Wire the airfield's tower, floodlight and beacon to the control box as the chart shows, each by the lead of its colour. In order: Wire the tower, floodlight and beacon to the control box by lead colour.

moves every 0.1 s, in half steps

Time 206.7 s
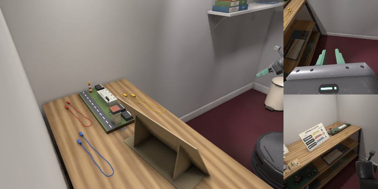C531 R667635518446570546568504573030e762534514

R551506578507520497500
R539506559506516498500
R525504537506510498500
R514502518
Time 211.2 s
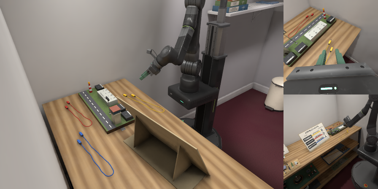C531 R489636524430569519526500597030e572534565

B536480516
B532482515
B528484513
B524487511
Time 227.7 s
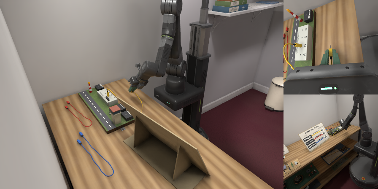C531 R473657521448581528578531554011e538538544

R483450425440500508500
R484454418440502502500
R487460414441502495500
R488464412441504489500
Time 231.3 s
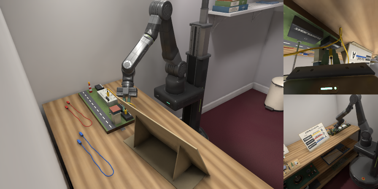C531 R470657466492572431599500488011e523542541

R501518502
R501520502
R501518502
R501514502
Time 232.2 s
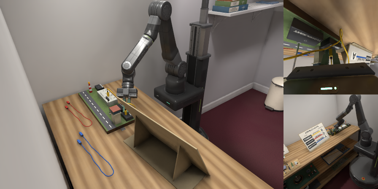C531 R470658466492571430599500488011e522542541

hold
hold
hold
R501498502502500499500
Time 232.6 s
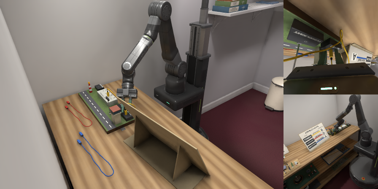C531 R470659466492572431599500488025e522542541

R502496504
R501490508
R503482518
R504468535502500504500
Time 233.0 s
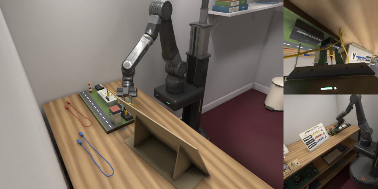C531 R470657468492573432599500488025e523541542

R500454550505498511500
R479442562514496527500
R455440567525492542505
R430446561529492546500
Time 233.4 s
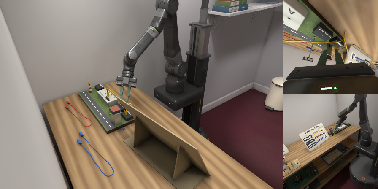C531 R465646480481577439598519493025e534536553

R414456553530492544500
R402464545531492541500
R394472537534492538500
R391480530536494532500
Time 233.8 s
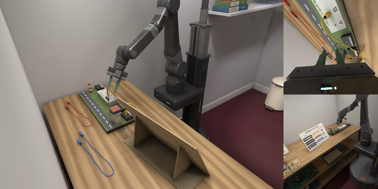C531 R445638490461580455588547507030e534536554

R388488524536494528500
R388496524537492525500
R390504524540492522500
R390510524543494518500
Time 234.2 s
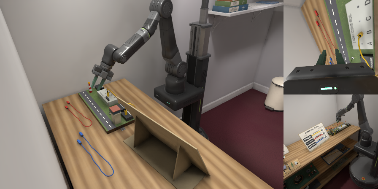C531 R422637495449582475578557527030e522541546

R391514525544494516500
R395520528547496512500
R398526531550496509500
R400534530553496506500
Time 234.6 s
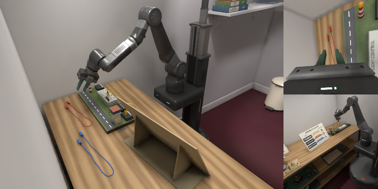C531 R399641501442582501572550549030e506550537

R403540533555496500500
R410548535557496495500
R419552535558498492500
R439554531552500490500
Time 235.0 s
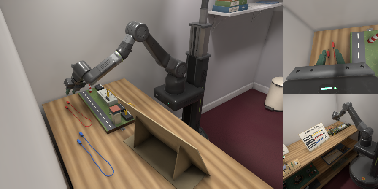C531 R380650508445577533571523566030e487568526

R459552526544500490500
R477538518531500491500
R490524511520500496500
R498510505
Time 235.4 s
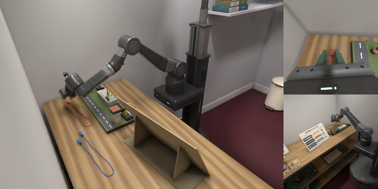C531 R373659513450570551572501569030e478582520

hold
R501498502500500500500
hold
hold
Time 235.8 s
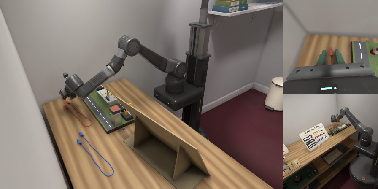C531 R373659513450569552572500569030e477583520

hold
R498510505499498498500
R493522509
R490536513499500498500
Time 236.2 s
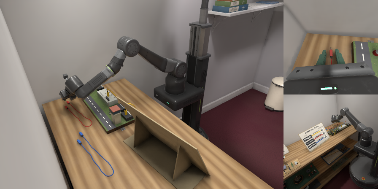C531 R372663514450570551572500570030e476584521

R491544510497500499500
R496538506497498499500
R500526504
R501510502500500500500
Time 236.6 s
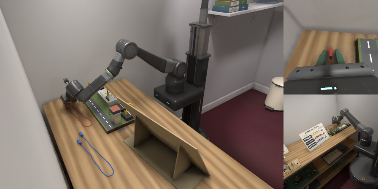C531 R371670515450571550571500570030e474587521

R503502501
hold
R503498501500500500470
hold
hold
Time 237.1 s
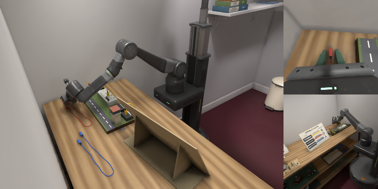C531 R371671515451571550571500570030e474588520

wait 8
R502498499
hold
hold
hold
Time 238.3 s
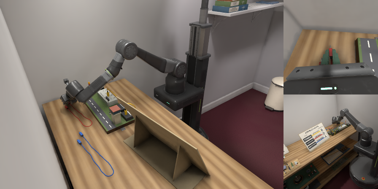C531 R371671515451571550571500570011e474588520

R503486501
R503474501496500502500
R507458497481502506500
R516446491466504512500
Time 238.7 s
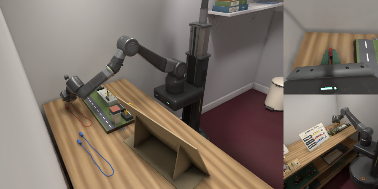C531 R372664514449573544572509569011e476583522

R536436482453504516500
R554434474445506513500
R572436469441508510500
R585444465440508508500
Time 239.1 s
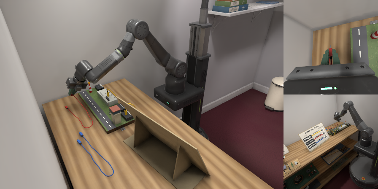C531 R384651508442580515572542555011e490563531

R593450464443508503500
R598456464445508498500
R600462463447510493500
R603466466450510489500
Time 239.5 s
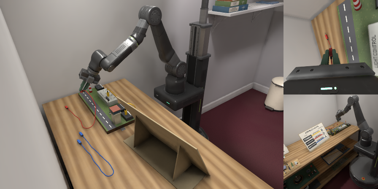C531 R405642501443581486576559528011e508548540

R606472467452510486500
R608478466453510481500
R610486467456512478500
R611492469458512473500
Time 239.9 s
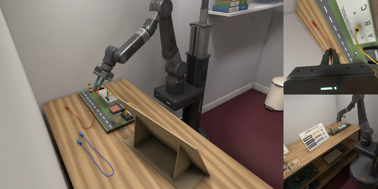C531 R428638494451579463585553501011e524540548

R614502470460512467500
R613512469460512463500
R606528467460512458500
R592540466463512455500
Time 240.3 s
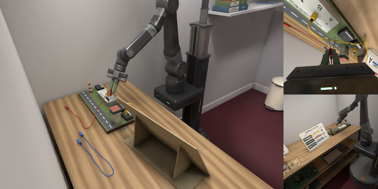C531 R451642487467576444594525479011e533536554

R566548471468512457500
R540552481475510463500
R518542490485504476500
R505530496494500492500
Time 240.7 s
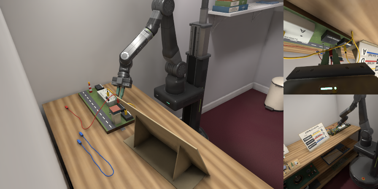C531 R458651484480572434596500471011e527538552

R502514499
hold
R503500501
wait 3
R500498500
hold
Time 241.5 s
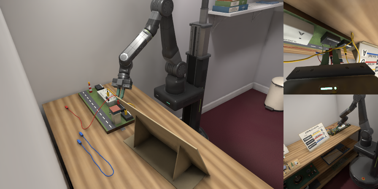C531 R458653484480572434596500471011e525539551

hold
hold
R500502500
R500504500
R499506498
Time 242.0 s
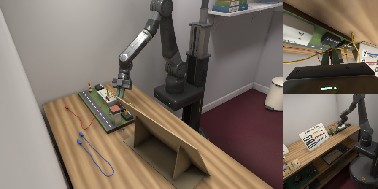C531 R458653483480572434596500471011e525539550

R500508500
R500510500
R501510502
R501510502
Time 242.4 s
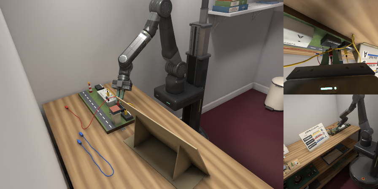C531 R458655483480572434596500471011e523540550

R501510502
R500512500
R500514500
R500514500
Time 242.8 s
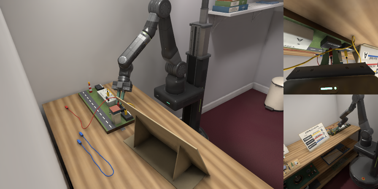C531 R458657483480572433596500471011e522540549

R500514500
R500518500
R500520500
R499518498
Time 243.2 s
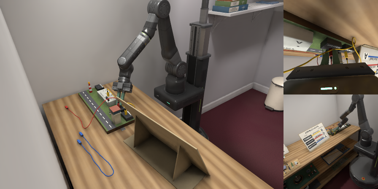C531 R458658483480571433596500471011e520541548

hold
hold
R499510498
R499504498504500498514
hold
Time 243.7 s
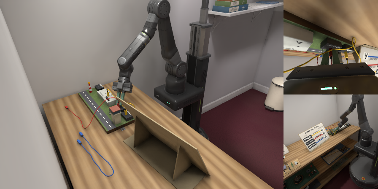C531 R458658483480572433596500471011e520541548

hold
hold
R503498501
R504490509
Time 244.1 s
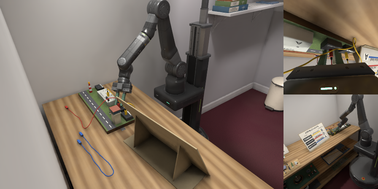C531 R458659483480572434596500471025e520541548

R505482517
R509468531502498504500
R508454543507496510500
R489446544519490524500
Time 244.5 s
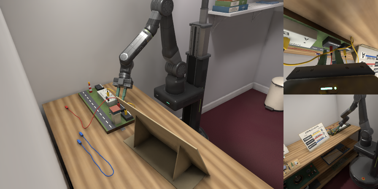C531 R459652489479573435596504472025e527538554

R463444536530484539505
R434448518534482544500
R409454502536482543500
R394466492537484541500
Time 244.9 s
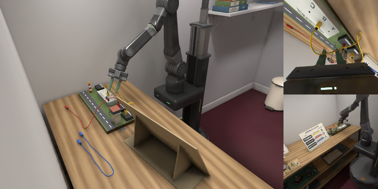C531 R446641494464578450593536490030e533536555

R390476489539484535500
R390488489541484530500
R390498493542486527500
R389508496545488524500
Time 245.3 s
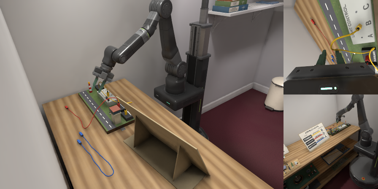C531 R423638492451581469582555515030e521541546

R391514499547488519500
R392520503549488513500
R394526507554490509500
R398532507556492504500
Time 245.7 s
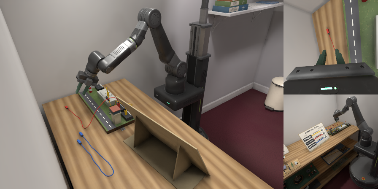C531 R400642493445583495574552543030e505552534

R403538512558492499500
R413544516560492492500
R425550517558494488500
R446550517552494484500
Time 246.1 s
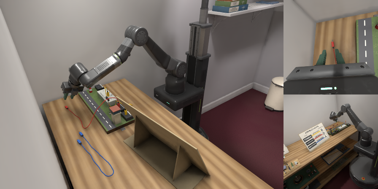C531 R381652495449581528573524564030e486573520

R466546517543496484500
R482532514530498489500
R493520509517498493500
R498508505507498497500
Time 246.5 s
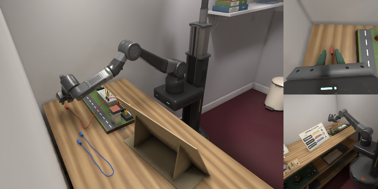C531 R376659498456577546573501569030e478588514

R501502502
hold
hold
hold
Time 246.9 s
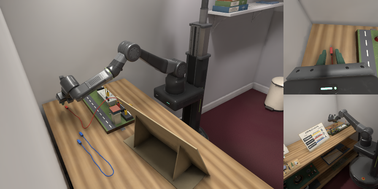C531 R375660498456577546573500569030e478588514

R496508506500502500500
R490520513498504501500
R489536516
R490544513499502498500
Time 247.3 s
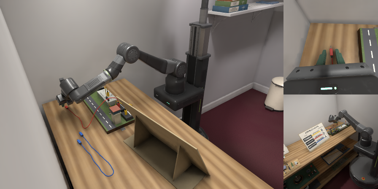C531 R373666501457577547574500567030e476591514

R495538509499502498500
R500526504
R503510501
hold
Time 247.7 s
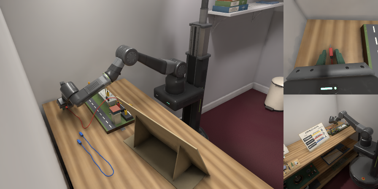C531 R373671501458578547574500567030e474594514

hold
R501498502500500500470
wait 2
R503498501
hold
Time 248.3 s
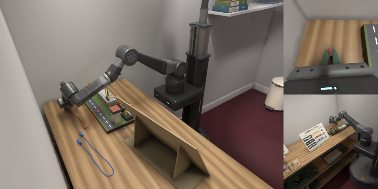C531 R373671501458578547574500567011e474594514

hold
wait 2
R501488502
R503476501496500502500
R504464500486504508500
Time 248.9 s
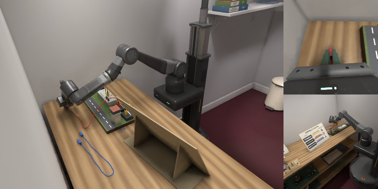C531 R373668501457578545575502567011e474593514

R507456501471506515500
R516450506459508520500
R526448515449512522500
R539448520444514518500
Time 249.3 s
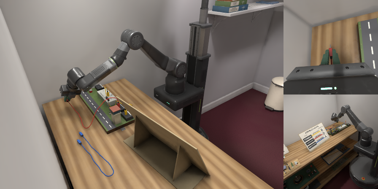C531 R377657503447582523577534555011e482575523

R548452525443514514500
R554456529443516509500
R560460533443516505500
R568462536444518501500
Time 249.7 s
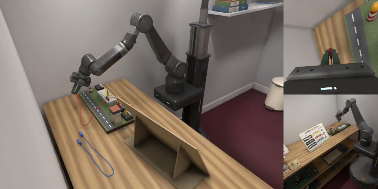C531 R389648509443582494578557525011e496556537

R573464538444520496500
R578468538447522493500
R580474539449524487500
R582480538449526483500
